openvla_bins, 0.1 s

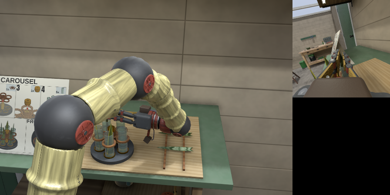R -145 55 1211, -96 -16 25, 28 -26 92, 8. Camera 1665, 1 -87 -49

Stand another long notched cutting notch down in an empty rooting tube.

128 128 128 128 128 128 40
